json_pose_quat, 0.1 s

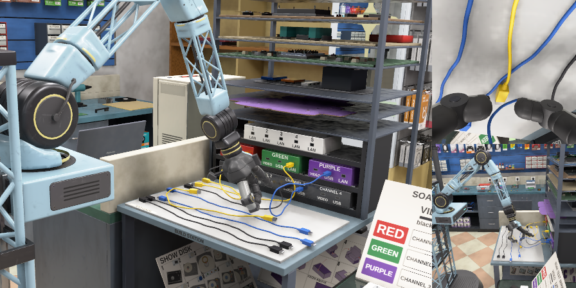R 716 -80 52, 31 -32 -89, 84 53 10, 22, tips 0 -24 158, 30 123 158, 0 21 160, -30 122 159. Base. Camera -443 -998 579, 71 67 -23, 69 -72 3
{"arm": {"position": [0.716, -0.080, 0.052], "rotation": [0.221, 0.479, 0.847, -0.066], "gripper": 0.022, "thumb": [0.000, -0.024, 0.158], "index": [0.030, 0.123, 0.158], "middle": [0.000, 0.021, 0.160], "ring": [-0.030, 0.122, 0.159]}, "base": [0.000, 0.000, 0.000]}

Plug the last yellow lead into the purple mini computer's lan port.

{"arm": {"position": [0.717, -0.080, 0.051], "thumb": [0.000, -0.025, 0.158], "index": [0.030, 0.126, 0.156], "middle": [0.000, 0.022, 0.160], "ring": [-0.030, 0.126, 0.156]}}
